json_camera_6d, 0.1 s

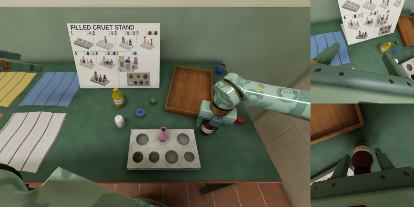R 209 91 543, 0 62 79, 95 25 -20, 64. L -404 -130 427, 39 -12 91, 86 40 -32, 110. Base. Head 19 52. Camera 1332, 0 -62 -79
{"right": {"position": [0.209, 0.091, 0.543], "rotation": [0.318, -0.746, 0.584, 0.948, 0.251, -0.195], "gripper": 0.064}, "left": {"position": [-0.404, -0.130, 0.427], "rotation": [0.324, -0.911, -0.257, 0.860, 0.397, -0.321], "gripper": 0.110}, "base": [0.000, 0.000, 0.000], "head": [0.334, 0.906]}

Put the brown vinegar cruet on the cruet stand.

{"right": {"position": [0.209, 0.091, 0.542], "rotation": [0.319, -0.746, 0.585, 0.948, 0.252, -0.195], "gripper": 0.057}, "left": {"position": [-0.404, -0.130, 0.427], "rotation": [0.324, -0.910, -0.257, 0.860, 0.397, -0.321], "gripper": 0.110}, "base": [0.000, 0.000, 0.000], "head": [0.335, 0.906]}
